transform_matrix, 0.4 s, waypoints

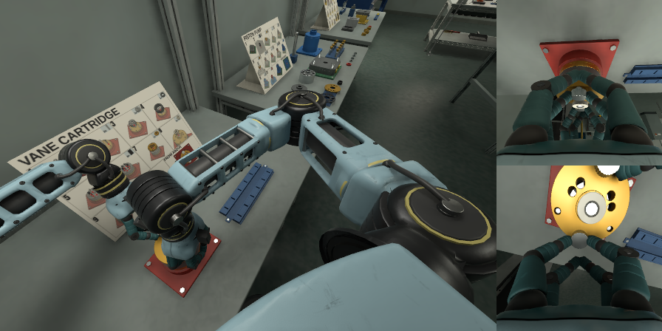R 301 -27 114, 0 0 -100, 68 -74 0, 17, tips 18 -16 130, 19 17 130, -19 6 130, -19 -4 131. L 410 26 104, -44 -16 -88, 35 -94 0, 0, tips 19 4 129, 19 -5 130, -19 -17 130, -19 17 130. Base. Camera 117 -45 574, 53 -38 -76, -58 -81 0
right matrix: 0.735 0.678 0.000 0.301 0.678 -0.735 -0.003 -0.027 -0.002 0.002 -1.000 0.114; gripper: 0.017; thumb: 0.018 -0.016 0.130; index: 0.019 0.017 0.130; middle: -0.019 0.006 0.130; ring: -0.019 -0.004 0.131
left matrix: 0.827 0.353 -0.438 0.410 0.313 -0.936 -0.164 0.026 -0.468 -0.001 -0.884 0.104; gripper: 0.000; thumb: 0.019 0.004 0.129; index: 0.019 -0.005 0.130; middle: -0.019 -0.017 0.130; ring: -0.019 0.017 0.130
base: 0.000 0.000 0.000

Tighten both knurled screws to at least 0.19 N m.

right matrix: 0.736 0.677 0.002 0.301 0.677 -0.736 -0.003 -0.027 -0.001 0.003 -1.000 0.115; gripper: 0.002; thumb: 0.019 0.007 0.119; index: 0.014 -0.019 0.107; middle: -0.019 -0.027 0.105; ring: -0.019 0.030 0.104
left matrix: 0.878 0.107 -0.467 0.412 0.094 -0.994 -0.049 0.021 -0.470 -0.001 -0.883 0.105; thumb: 0.019 -0.017 0.116; index: 0.019 0.027 0.105; middle: -0.019 0.018 0.109; ring: -0.019 -0.019 0.108
